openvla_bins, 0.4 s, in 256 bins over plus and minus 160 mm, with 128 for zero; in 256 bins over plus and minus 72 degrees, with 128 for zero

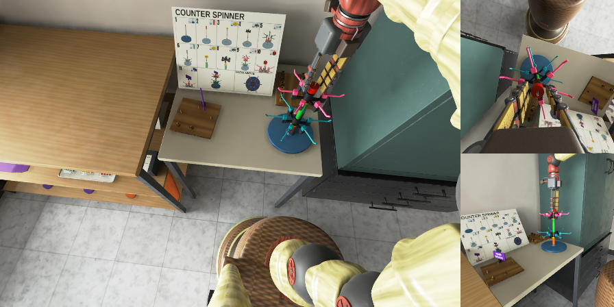R 243 -199 592, -1 42 91, -98 18 -10, 41. Base. Camera 731, 0 -42 -91

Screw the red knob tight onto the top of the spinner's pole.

128 128 128 129 94 55 79 128 128 128
